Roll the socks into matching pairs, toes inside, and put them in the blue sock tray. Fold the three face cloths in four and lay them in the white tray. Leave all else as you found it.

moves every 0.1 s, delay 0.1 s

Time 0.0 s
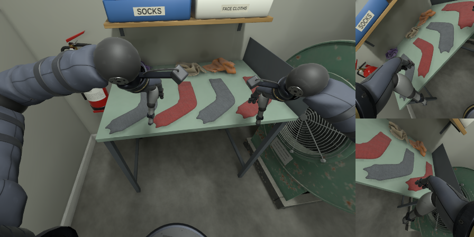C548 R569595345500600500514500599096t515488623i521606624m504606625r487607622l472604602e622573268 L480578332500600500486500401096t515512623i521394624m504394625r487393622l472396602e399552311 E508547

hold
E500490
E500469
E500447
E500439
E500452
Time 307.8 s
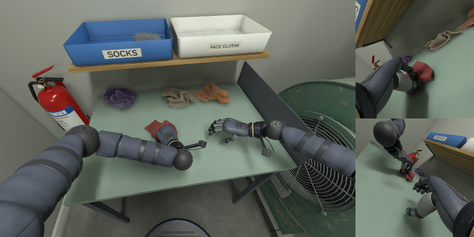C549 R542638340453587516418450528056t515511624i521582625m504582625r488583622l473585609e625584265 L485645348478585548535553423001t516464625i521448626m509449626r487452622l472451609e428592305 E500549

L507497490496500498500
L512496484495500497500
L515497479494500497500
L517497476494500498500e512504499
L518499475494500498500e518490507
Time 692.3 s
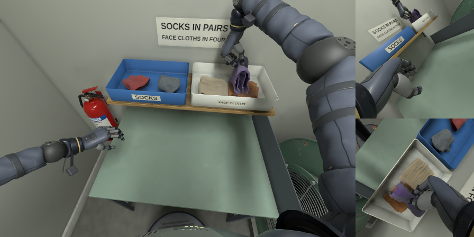C552 R561585386565576494425565508002t519535625i521554627m505551625r487548622l472549609e576543318 L429646327536588529431547444040t515481624i521426626m504426625r488425621l472423609e363573243 E494552

hold
R497502500
R493504501500500499500
R488506501500500498500
R486507501500500497500e488499504
R485508501
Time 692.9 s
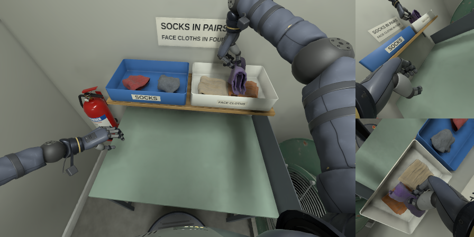C552 R557587386567574494426567507002t519535625i521554627m505550625r487548622l472549609e572544319 L429646327536588529431547444040t515481624i521426626m504426625r488425621l472423609e363573243 E494552

R486508501500500498500
R487510501
R488511501
R488511501500500499500
R488511501
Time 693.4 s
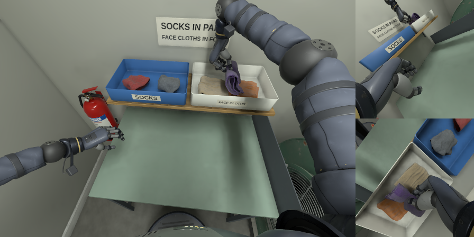C552 R550592387568573494428569507002t519535625i521554627m505550625r487548622l472549609e566546321 L429646327536588529431547444040t515481624i521426626m504426625r488425621l472423609e363573243 E494552

R488511501500500501500
R488511501500500502500
R489511501500500503500
R489511501501500504500
R489511501501500505500
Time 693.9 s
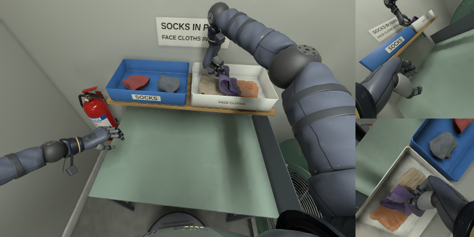C552 R544598388565575494425566508002t519535625i521554627m505551625r487548622l472549609e563549321 L429646327536588529431547444040t515481624i521426626m504426625r488425621l472423609e363573243 E494552

R490511501501500506500
R490511501501500508500
R490511501501500508500
R493509501500500506500
R495506500500500504500
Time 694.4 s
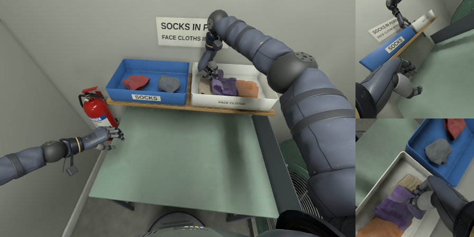C552 R538605388555583494417556508002t519536625i521555627m505551626r487548622l472549609e564553321 L429646327536588529431547444040t515481624i521426626m504426625r488425621l472423609e363573243 E494552

R497503500500500503500
hold
hold
hold
R500499500501500506500t501536482i498477490m500491495r500501500l500501500
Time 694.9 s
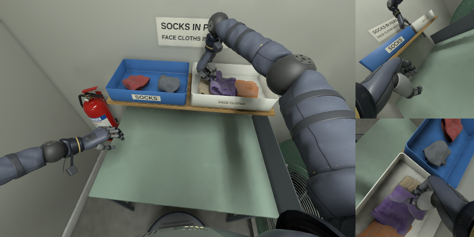C552 R537605388554584495416554508002t519536625i521555627m505551626r487548622l472549609e564554321 L429646327536588529431547444040t515481624i521426626m504426625r488425621l472423609e363573243 E494552

R500499500502500512500t498519491i499493497m500501497r500508500l499507501
R500500500502500515500t496498498i500507499m500512500r500517500l499517501
R499501500501500516500t496489500i500511499m500512500r500518500l500519500
R498501500501500515500t495487500i500512498m500513500l501513499e518507494
R497501500502500515500t497488500i500509498l501506499
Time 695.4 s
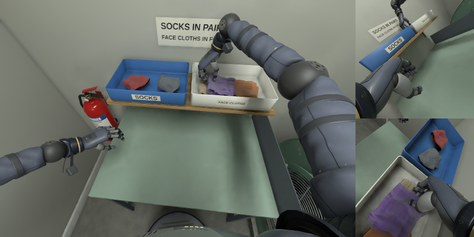C552 R535606389531595497405531510021t516529624i521565626m504564625r487566622l472568609e574557319 L429646327536588529431547444040t515481624i521426626m504426625r488425621l472423609e363573243 E494552

R496501500502500515500t499496500i500503499m500503500
R497500500501500515500t500500501i500499500
R498500500501500515500t501502500
R498500500502500515500
R499501500502500515500
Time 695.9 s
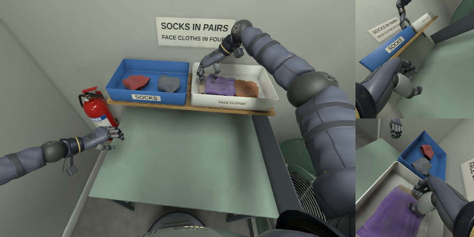C552 R533606389504600500401504510026t515526624i521568625m504567625r487567622l472569609e582563316 L429646327536588529431547444040t515481624i521426626m504426625r488425621l472423609e363573243 E494552

R500500500501500515500
R502499500501500515500
R502499500502500514500
R502499499501500509500
hold
